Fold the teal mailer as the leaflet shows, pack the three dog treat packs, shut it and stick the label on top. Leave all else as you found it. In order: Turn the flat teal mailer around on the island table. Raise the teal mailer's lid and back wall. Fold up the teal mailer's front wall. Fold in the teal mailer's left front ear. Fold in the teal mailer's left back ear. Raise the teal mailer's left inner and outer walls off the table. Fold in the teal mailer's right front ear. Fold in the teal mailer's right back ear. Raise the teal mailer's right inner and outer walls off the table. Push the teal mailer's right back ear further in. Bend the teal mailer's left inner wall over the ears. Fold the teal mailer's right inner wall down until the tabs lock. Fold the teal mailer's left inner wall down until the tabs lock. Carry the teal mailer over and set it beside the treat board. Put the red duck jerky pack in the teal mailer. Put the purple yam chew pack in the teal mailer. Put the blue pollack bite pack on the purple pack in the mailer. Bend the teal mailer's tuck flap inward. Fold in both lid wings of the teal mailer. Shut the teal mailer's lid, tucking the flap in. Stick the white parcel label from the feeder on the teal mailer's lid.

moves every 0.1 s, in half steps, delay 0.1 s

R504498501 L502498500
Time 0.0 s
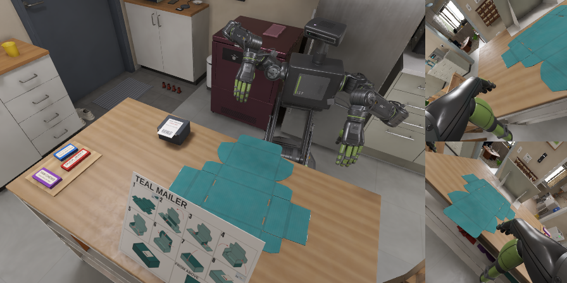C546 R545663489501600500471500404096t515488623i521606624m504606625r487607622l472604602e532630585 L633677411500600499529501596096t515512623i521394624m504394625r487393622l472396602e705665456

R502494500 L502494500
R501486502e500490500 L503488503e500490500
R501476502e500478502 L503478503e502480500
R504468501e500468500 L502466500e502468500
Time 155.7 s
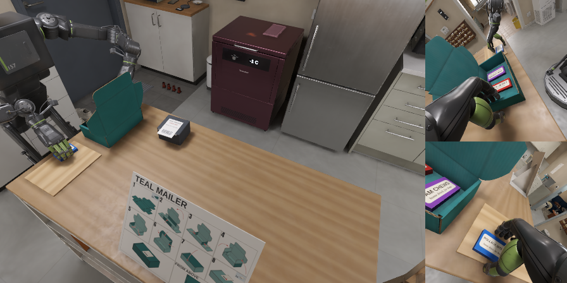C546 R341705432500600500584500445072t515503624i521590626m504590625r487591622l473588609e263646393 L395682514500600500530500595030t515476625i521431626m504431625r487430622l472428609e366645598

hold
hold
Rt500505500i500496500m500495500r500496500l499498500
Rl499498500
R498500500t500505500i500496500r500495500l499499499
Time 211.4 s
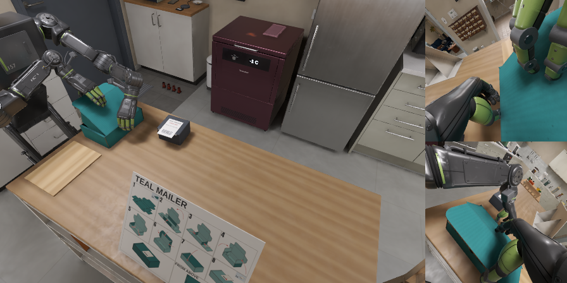C546 R367672481499600500598501482096t515488622i522596627m504606625r488607621l472604602e306644420 L403696465487599503516500599014t513467624i521438625m504438625r487437622l472435609e365658541

R513542505495500478500i499497500
R520542501497500485500t499505501 Lt507502500
R525542498498500491500i501493501 Lt508502500
R530538497499498496500 Lt509502501
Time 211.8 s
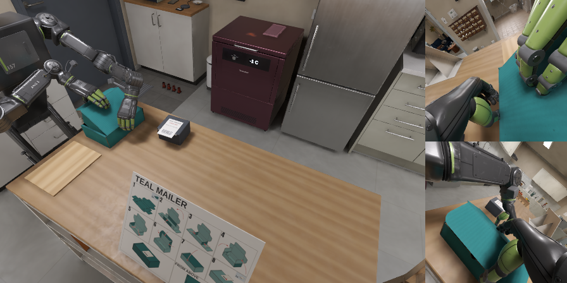C546 R370679482520598497596480481096t516486622i520603624m504606625r488607621l472604602e303650419 L403696465487599503516499599015t510468623i521438625m504438625r487437622l472435609e366658541

R530532495499496496500i502487503 Lt510502501
R524520493497494487500t497506501e490504491 Lt511502501
R518508494495490478500 Lt511501501
R516500493496488472500i501488503
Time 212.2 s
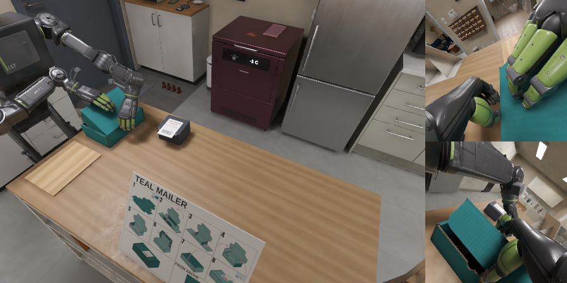C546 R377684481531595496594469485096t515488622i521600625m504606625r488607621l472604602e302653419 L404696465486599503516499599017t514469624i521438625m504438625r487437622l472435609e366658541

R514498493496488472500i501493502 Lt508500501
R507496496498492483500i501497501
R502496499499496494500i500501500 Lt505499500
R502498499t499503501i500511498 Lt503499500
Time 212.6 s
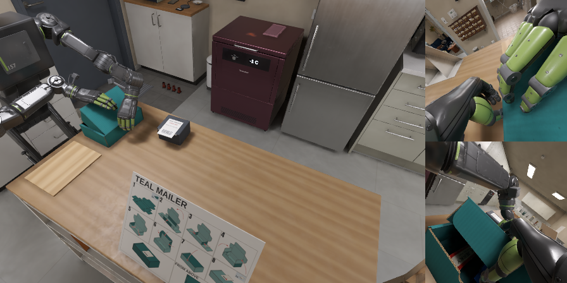C546 R380683480545589496589455492093t514491623i522591628m504606625r488607621l472604602e297655416 L403696465487599503516499599017t518470625i521438625m504438625r487437622l472435609e365658541

Ri499513497
Rt500502500i499511497 Lt502499499
Lt501499499
Rt501502500i500502499
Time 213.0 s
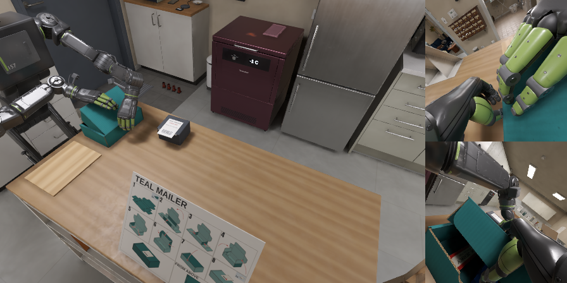C546 R380684480545589497589455493096t514491623i521604625m504606625r488607621l472604602e297655416 L403696465487599503516499599016t518469625i521438625m504438625r487437622l472435609e365658541

Rt501502501 Lt501499500
Lt500499500
hold
hold
Lt500500501
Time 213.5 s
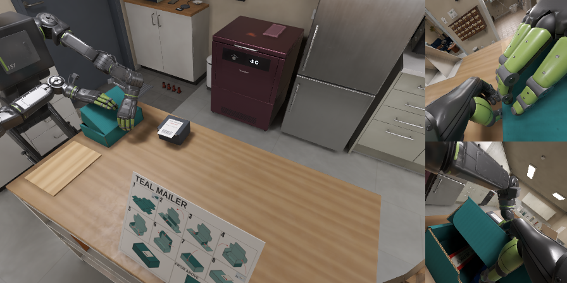C546 R380683480545589496589455492096t515490623i521602626m504606625r488607621l472604602e297655416 L403696465486599503516499599016t516468624i521438625m504438625r487437622l472435609e365658541

Rt500502500
hold
Lt500500499
Rt500502501 Lt500500499
hold
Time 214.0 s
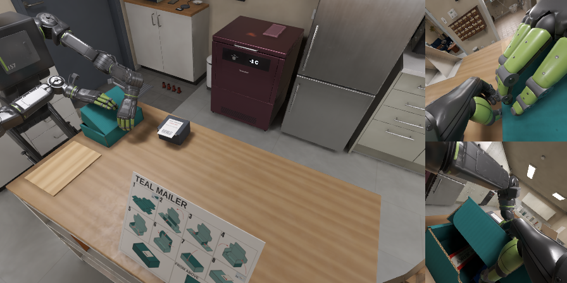C546 R380683480545589496589455492096t516491623i521602626m504606625r488607621l472604602e297655416 L403696465486599503516499599015t515468625i521438625m504438625r487437622l472435609e365658541

hold
hold
hold
Rt499501500 Lt501501500
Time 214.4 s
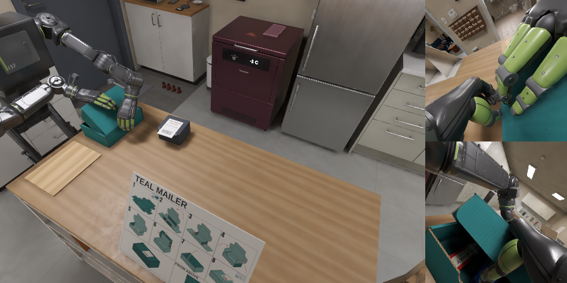C546 R380683480545589496589455492096t516491623i521602626m504606625r488607621l472604602e297655416 L403696465486599503516499599015t515468624i521438625m504438625r487437622l472435609e365658541

hold
hold
Lt501501501
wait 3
Rt499501500 Lt501501500
hold
hold
Rt499501500
Rt499502501
hold
Lt501502500
Rt499501500
Ri500505499
Ri500505498
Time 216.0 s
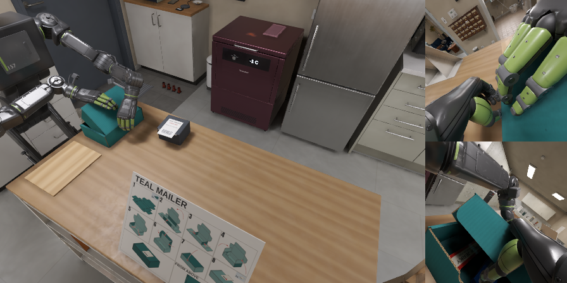C546 R380683480545589496589455492096t516491623i521602625m504606625r488607621l472604602e297655416 L403696465486599503516499599016t515469624i521438625m504438625r487437622l472435609e365658541

Ri500503499
hold
hold
Lt502501501
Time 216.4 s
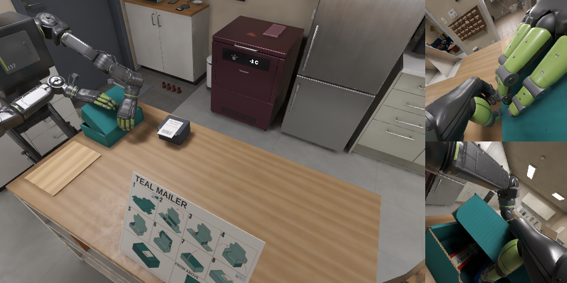C546 R380683480545589496589455492096t516491623i521606624m504606625r488607621l472604602e297655416 L403696465486599503516499599016t515469624i521438625m504438625r487437622l472435609e365658541

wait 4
Rt499502500
hold
hold
Rt499501501
hold
hold
Rt499502500
Rt499502500 Lt502502500
hold
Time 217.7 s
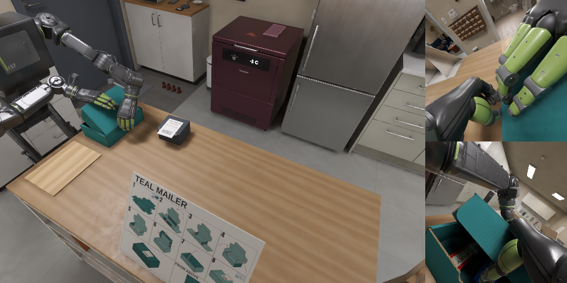C546 R380683480545589496589455492096t515491623i521606624m504606625r488607621l472604602e297655416 L403696465486599503516499599016t515469625i521438625m504438625r487437622l472435609e365658541

Rt500501500
hold
Lt501502500
hold
hold
hold
hold
Rt499501500
hold
hold
Lt502501501
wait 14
Lt501502500
hold
hold
hold
Rt498501500
hold
hold
hold
hold
hold
Rt499501500
hold
hold
Lt502501501
hold
Rt500500501
hold
Rt500501500
hold
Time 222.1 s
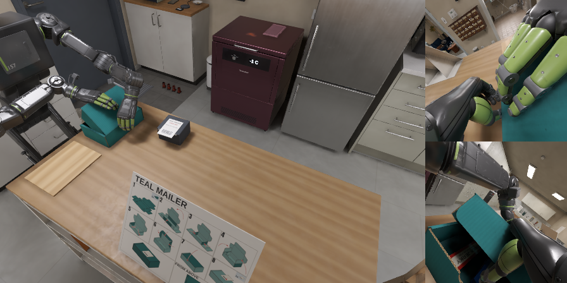C546 R380683480545589496589455492096t515490623i521606624m504606625r488607621l472604602e297655416 L403696465486599503516499599016t515469625i521438625m504438625r487437622l472435609e365658541

Lt502502500
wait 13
Lt501501500
hold
hold
hold
hold
Lt502501500
Rt499500500
hold
hold
hold
hold
Lt502502501
hold
hold
hold
hold
hold
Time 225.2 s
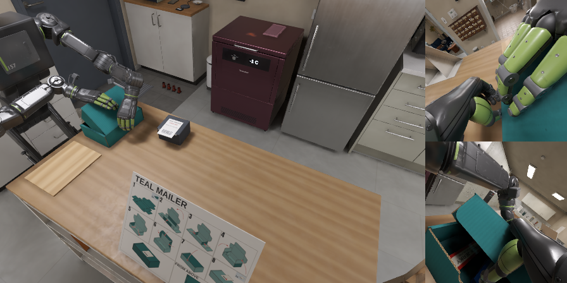C546 R380683480545589496589455492096t516491622i521606624m504606625r488607621l472604602e297655416 L403696465486599503516499599016t515469624i521438625m504438625r487437622l472435609e365658541

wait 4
Rt494499500i500496501m500495500r500495500l500497502
Rt487489496i501496501m500482501r499486502l500495503
Rt488493497i501490503m499482501r499482503
Rt491498498i500488502m500482499r500482502 Lt501501500
Rt498504501i500490502m500482498r500486500
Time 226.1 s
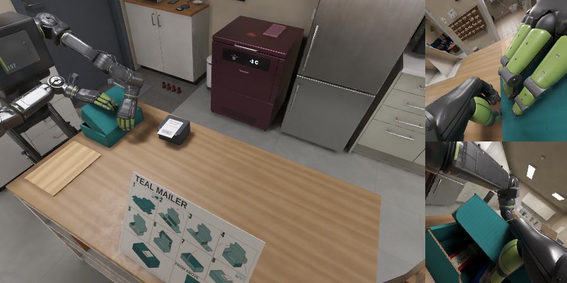C546 R380683480545589496589455492096t505481619i522599626m504593626r487592624l472600605e297655416 L403696465486599503516499599016t515469625i521438625m504438625r487437622l472435609e365658541

Rt503507503i500494501m500482498r500491499 Lt501501500
Ri500490501m500483497r500492498
Ri500489501m500483497r500492498 Lt499499500
Rm501483497r501492498
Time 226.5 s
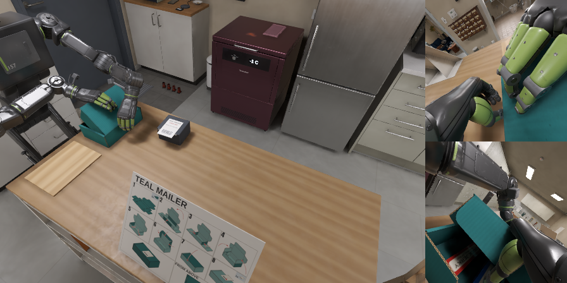C546 R380683480546589496588454492087t508486621i521592627m504585625r487580622l472599605e297655416 L403696465486599503516499599017t516470625i521438625m504438625r487437622l472435609e365658541

Ri500490500m501484497r501493497
hold
hold
Ri500496500m500499502r499507503
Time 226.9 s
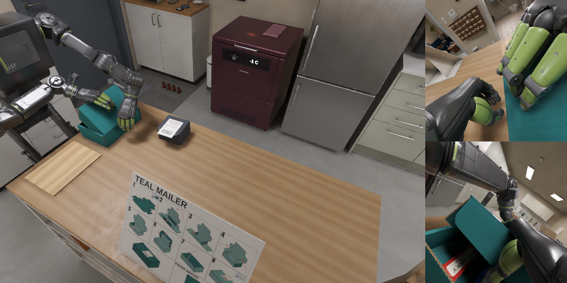C546 R380683480546588496588453492079t509487621i522584627m504578624r488573619l472599605e297655416 L403696465486599503516499599016t515469625i521438625m504438625r487437622l472435609e365658541

Rr499509503
Rm499500503
Rm499498502r500501500 L504476507
Rm499495500r500498500 L516440520
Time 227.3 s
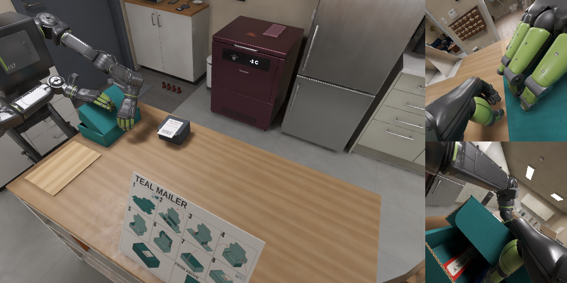C546 R380683480546589496588454492081t509487622i522585627m504580627r487581622l472599605e297655416 L403696465486599503516499599016t515469625i521438625m504438625r487437622l472435609e365658541

Ri500495500m500493498 L517418535500500498500
L507420549503504495500
L496428561506506491500
L487436567509508490500
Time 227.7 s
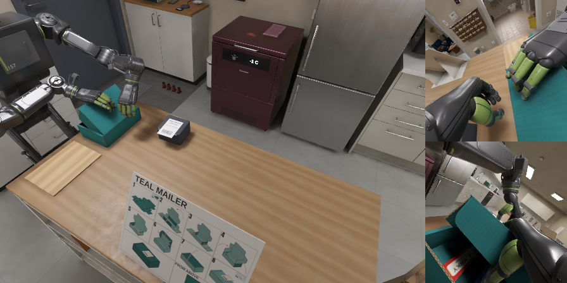C546 R380683480546589496588454492080t508487622i522585627m503579627r487579622l472599605e297655416 L406682472488599504517498599016t515469624i521438625m504438625r487437622l472435609e369654546

L480442569509510488500
L477444571509510488500
L474450568509510490500
L469462563508508492500e509482560
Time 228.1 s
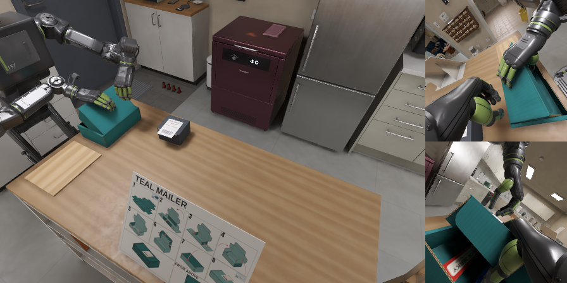C546 R380683480546589496588454492080t508487622i522585627m503579627r487579622l472599605e297655416 L403667490500599511523490597016t515469625i521438625m504438625r487437622l472435609e371653557

L460484548506506493500e504490561
L452510530e494512546
L455524516
L467522511
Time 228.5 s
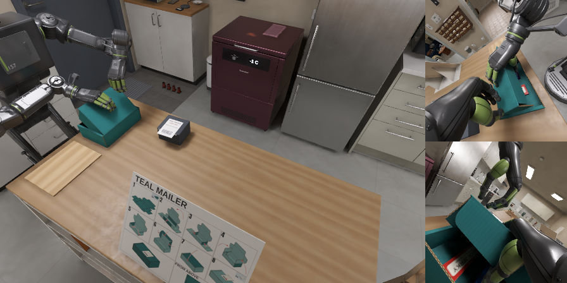C546 R380683480546589496588454492080t508487622i522585627m503579627r487579622l472599605e297655416 L395666499505599513526486596016t515469625i521438625m504438625r487437622l472435609e372652569

L480514506
L491506502
hold
hold
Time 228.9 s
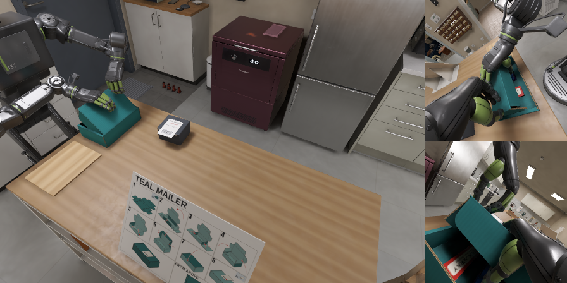C546 R380683480546589496588454492079t508487622i522584627m503579626r487579622l472599605e297655416 L392669500504599513526486596016t515469625i521438625m504438625r487437622l472435609e370655573

R496500501
R495500503500496500500 L493502503
R493500503500494500500 L491506504
R491500502 L489508504i501499501
R491498504500498500500 L489506504
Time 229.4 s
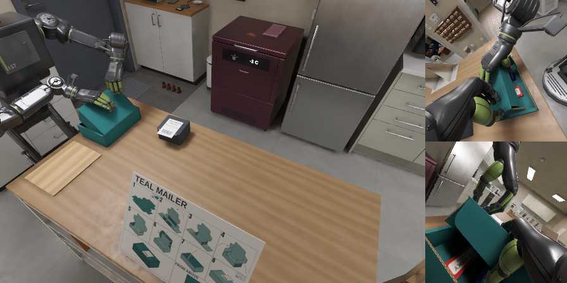C546 R380683480546589497588454494079t509487622i522584627m503578626r487579622l472599605e296656415 L391670501504599513526486596016t515469625i521438625m504438625r487437622l472435609e370656574

Rm502500498 L491508504
R493496503500500498500 L491508504
R494496501m503501497 L491508504
R494496501499500498500i500498499m501501499 L491508504i500498500
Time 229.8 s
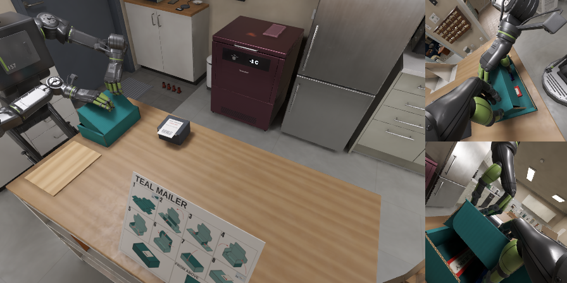C546 R378684481547588497588453494078t509487622i522582627m505578624r487579622l472599605e296656415 L389671501504599513526486596016t515469625i521439626m504438625r487437622l472435609e369657575

R492494500499500496500m499500501 L491510504
R491496502i500497499 L489510504
R492496500499500496500 L489510504i500497501
R494496501499498496500 L491510502
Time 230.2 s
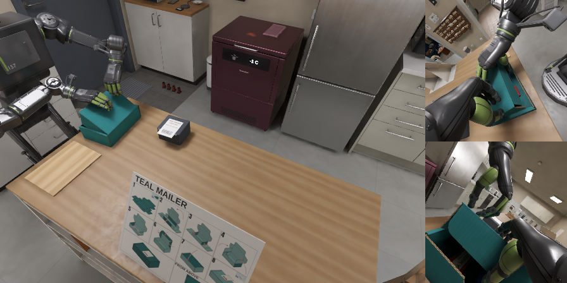C546 R377683481549587497587451494077t508487621i522580626m504578625r487579622l472599605e295657415 L388673502504599513526486596015t515469625i521439625m504438625r487437622l472435609e368658576

R492496500499498496500 L491510502
R494496501499500496500 L491512502i501496501
R496496499 L491510502
R496498499 Li501496501
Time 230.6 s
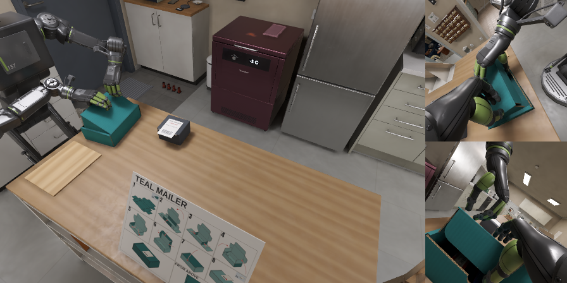C546 R376683481552585497585448495076t508487621i522579626m504578625r487579622l472599605e294658415 L387675503504599513526486596016t515469625i521439625m504438625r487437622l472435609e367660578

hold
L498498500i500496501
hold
hold
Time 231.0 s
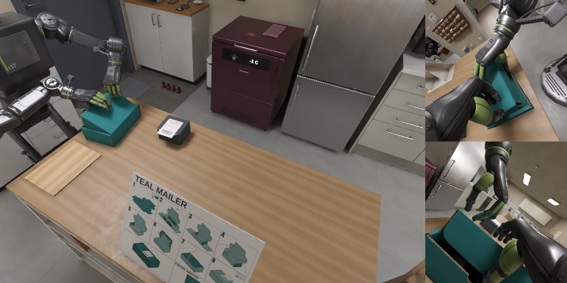C546 R376683481552585497585448495076t508487621i522579626m504578625r487579622l472599605e294658415 L387675503504599513526486596016t515469625i521437625m504438625r487437622l472435609e367660578

hold
hold
hold
Ri499489499m500489500r500488499l501490504
Ri501490500m499490501r499487500 Li500498500
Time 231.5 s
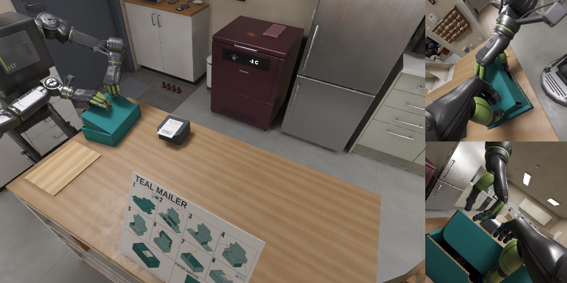C546 R376683481552585497585448495076t508487621i522579626m504578625r487579622l472599605e294658415 L387675503504599513526486596017t515469625i521437626m504438625r487437622l472435609e367660578

Ri501490501m499490501r499488499
Ri501492500m500489499r500488499
Ri501491500m500489498r501488498 L496498499i500499501
Ri500489499m501488498r501488498
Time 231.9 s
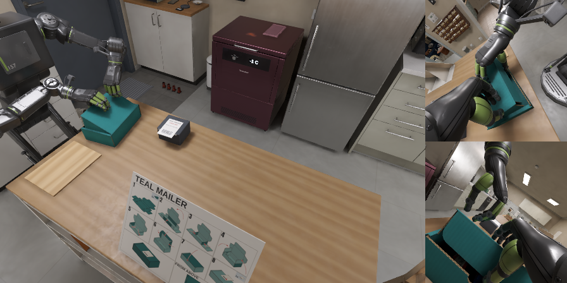C546 R376683481552585497585448495067t508486621i522570627m503568626r487564621l472589609e294658415 L387675503504599513526486596017t515469625i521436625m504438625r487437622l472435609e367660578

Ri499488498m501487496r502488496 Li500502500
Ri499489497m501486495r502487495
Rt499503501i499494499m501485493r502487494 Li500502499
hold
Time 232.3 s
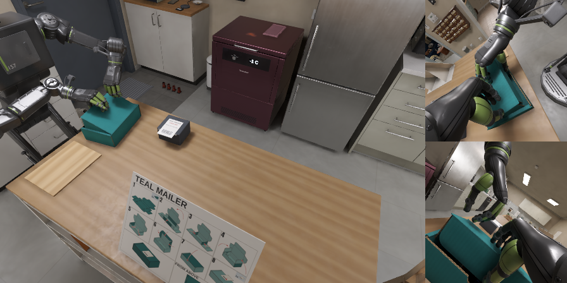C546 R376683481552585497585448495059t508486621i522560626m504559625r488552619l472589609e294658415 L386675503504599513526486596017t515469625i521436626m504438625r487437622l472435609e367660578

Ri500499500m500495498r499504502
Ri500499500m500495498r497512505
Rt515491497i500501500r496513505
Rt518486494i500501500m500494498r499504501
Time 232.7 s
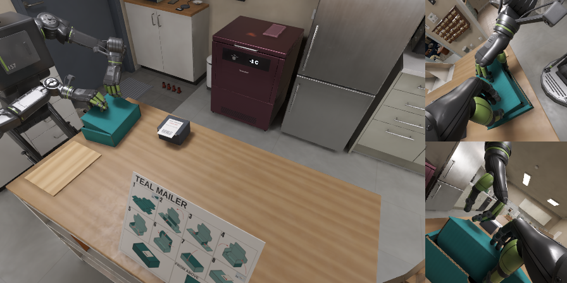C546 R376683481552585497585448495054t508484621i522556625m504551622r489546617l473589609e294658415 L386675503504599513526486596016t515469625i521438625m504438625r487437622l472435609e367660578

Rt518485492m501493497r501497499
Rt516490493
Rt513495496r501497499
Rt512498497m500497497
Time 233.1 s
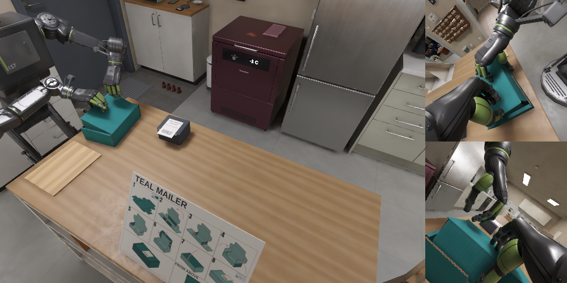C546 R376682481552585497585447495068t526470614i522557625m505549622r488552619l472590609e294658415 L387675503504599513526486596016t515469625i521438625m504438625r487437622l472435609e367660578

Rt515499496m499498497
Rt516498494m499500498
Rt516500494m498503500
Rt517501493m498505503
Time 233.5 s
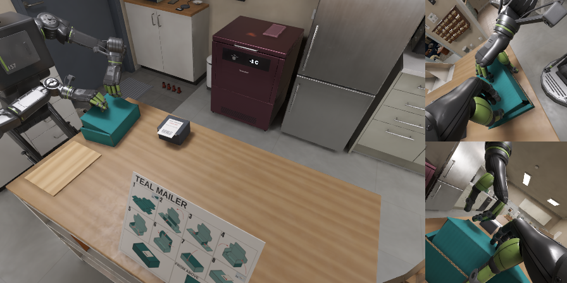C546 R376683481552585497585448495070t548467609i522557625m504548620r488550619l473589609e294658415 L386675503504599513526486596016t515469625i521438625m504438625r487437622l472435609e367660578

Rt515501494m499506505
Rt511501495m501502502
Rt508500495m502498500
hold
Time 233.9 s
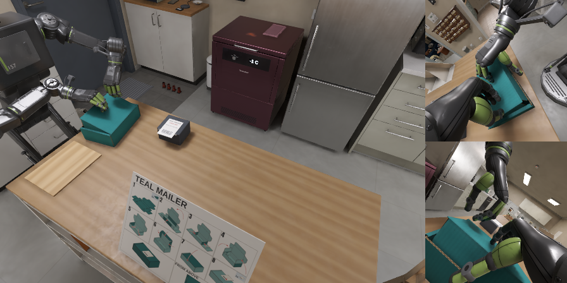C546 R376683481552585497585448495069t567471604i522557625m503553623r488550619l473589609e294658415 L386675503504599513526486596016t515469625i521438625m504438625r487437622l472435609e367660578

Rt503500498
R498496501m500498499
Rm500497498
hold
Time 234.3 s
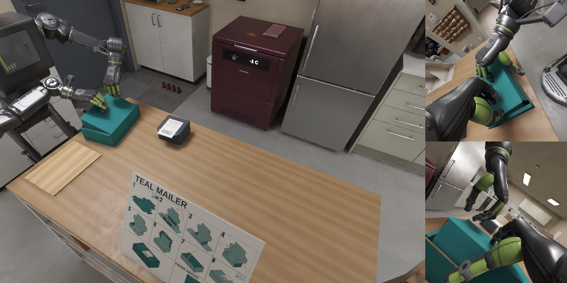C546 R376683481552585497585448495068t572470599i522557625m504550622r488550619l473589609e294658415 L386675503504599513526486596016t515469625i521438625m504438625r487437622l472435609e367660578

Rm500499499
hold
Rm500501500
R496500499m500501501
R494504501
R494508501
R494512501
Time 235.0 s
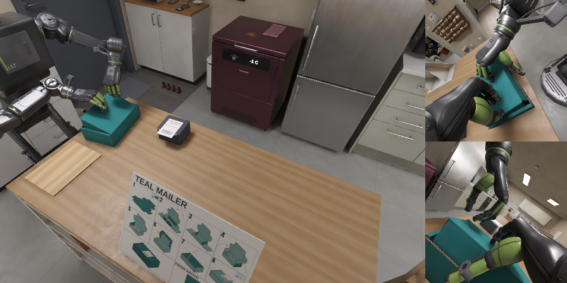C546 R376683482552585497585447495068t572470600i522557625m504551622r488550619l473589609e294659415 L386675503504599513526486596016t515469625i521438625m504438625r487437622l472435609e367660578

R494514501m500499500
R494514501
R494514501m500498500
R494514501
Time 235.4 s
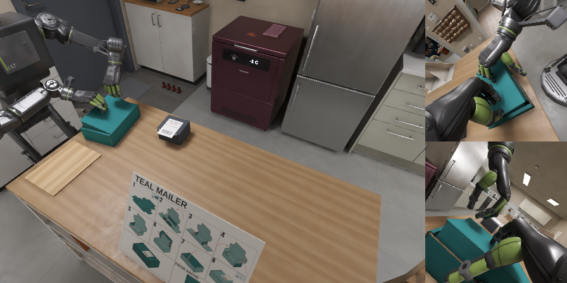C546 R375685482552585497585447495068t572470600i522557625m504551622r488550619l473589609e293660415 L386675503504599513526486596016t515469625i521438625m504438625r487437622l472435609e367660578

R494514501m500497499
R494514501
R496514501
R496514499m500497498
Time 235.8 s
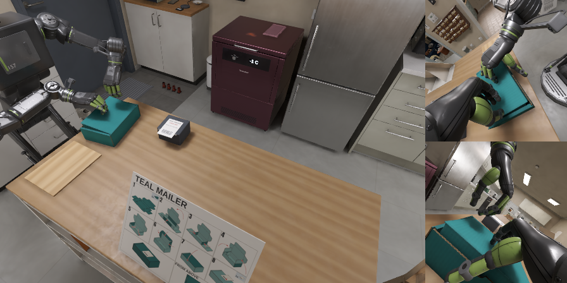C546 R375687482552585497585447495068t572470600i522557625m504550622r488550619l473589609e292661416 L386675503504599513526486596016t515469625i521438625m504438625r487437622l472435609e367660578

R494514499
R494514499m501498498
R494514501m501498498
R496514501
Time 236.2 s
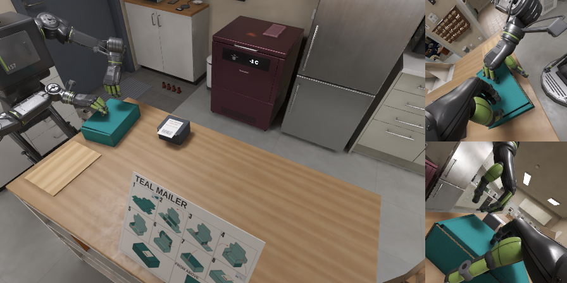C546 R374690482552585497585447495068t572470600i522557625m504550621r488550619l473589609e291663416 L386675503504599513526486596016t515469625i521438625m504438625r487437622l472435609e367660578

R496512501m501499499
R496514501m500499501e500500500
R496516501m499500502
R496514499m498500503
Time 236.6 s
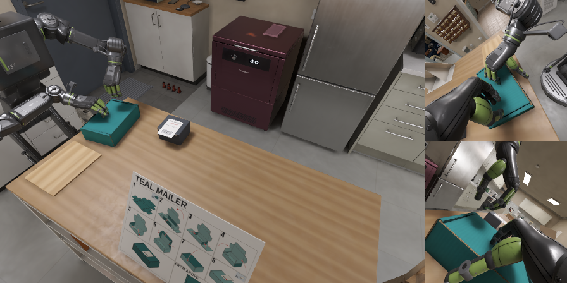C546 R374692482553585497585447495068t572470600i522557625m505550621r488550619l473589609e291664416 L386675503504599513526486596016t515469625i521438625m504438625r487437622l472435609e367660578

R496516499m498499503
R498498500500500500500
hold
R501502496m501499500
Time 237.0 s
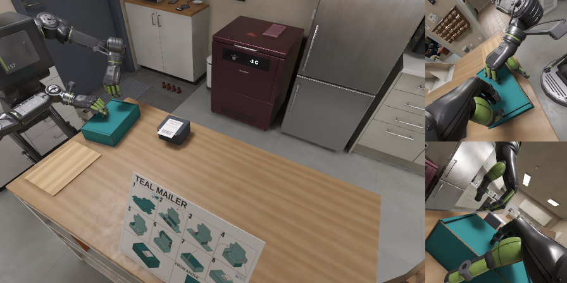C546 R374692483553585496584447496068t572470600i522557625m503549623r488550619l473589609e291664416 L386675503504599513526486596016t515469625i521438625m504438625r487437622l472435609e367660578

Rm502501499
Rm502504498
Rm502507499
R496496499501500502500m501506499 L500498498498498500500t500505500i500495500m500495500r500496500l500495500
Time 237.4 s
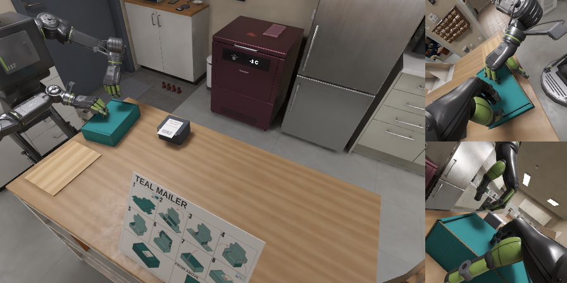C546 R374692482553585497585447495068t572470600i522557625m505550621r488550618l473589609e291664416 L386675503504599513526486596016t515469625i521438625m504438625r487437622l472435609e367660578

R491462496m500501500 L519496482489484495500t500506500i500494500m500493500r500494500l500494500
R484428488500498502500m499497501 L540496462478466489500
R479428468495486511500m499496501e493436451 L551496450475456486500
R476446445493474521500e474410428 L551498448473456485500
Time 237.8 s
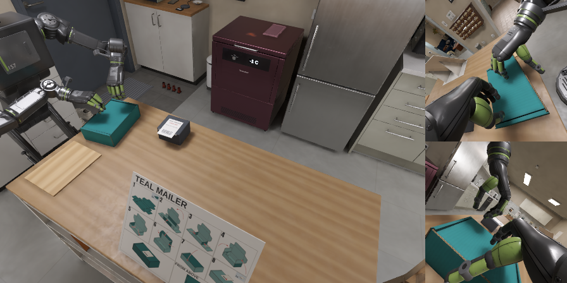C546 R373685481552585497585448496070t572470600i522557625m505553621r488550618l473589609e291660414 L391675498506600506513493599027t515474625i521432625m504432625r487432622l472430609e366661578

R473458432492466527500e455400422 L551496446471456485500
R471464430493462529500e446396430 L551498448471456485500
R471464430493462529500 L553496449471454483500
R471466430491464529500 L553498451473454483500
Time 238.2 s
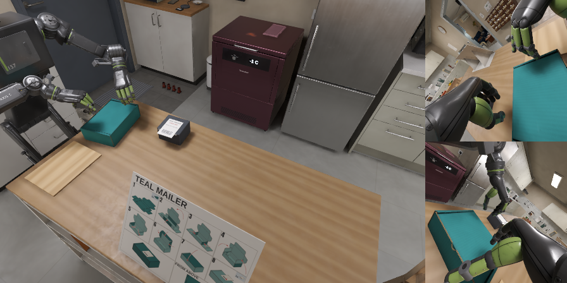C546 R366675466532595502592468523068t572470600i522557625m505550622r488550618l473589609e282640398 L405675485519597487476517596028t515475625i521432625m504431625r487431622l472430609e363667575

R473466432491464529500 L553498449471456485500
R475466431493464531500 L553498447471454485500
R475468433493464531500 L553498449471454485500
R474470436493464529500 L553498449471454485500
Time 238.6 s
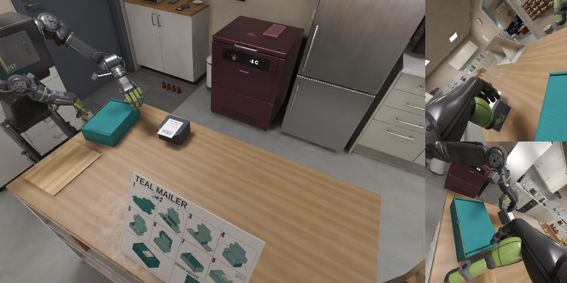C546 R360668450510599501587491548068t572470600i522557625m505550622r488550618l473589609e273621392 L418674473535591476450540577028t515475625i521432625m504431625r487431622l472430609e359674566

R480480463496474518500 L551498448473454483500
R490490489 L551500446473454483500e472512418
R495498503500498502500 L553498447471454485500e483494422
R499498504 L551496450473458485500e487484421
